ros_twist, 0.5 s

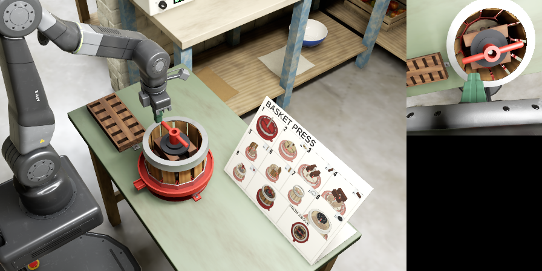R 425 -43 251, 2 1 -100, -14 -99 -1, 0. Base. Camera -5 -865 1210, 39 54 -75, 82 -58 1

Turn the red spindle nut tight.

twist: {linear: {x: -0.041, y: -0.001, z: 0.188}, angular: {x: 0.00, y: 0.01, z: 0.00}}
gripper: {position: 0.086}
cmd_vel: {linear: {x: 0.000, y: 0.000}, angular: {z: 0.000}}
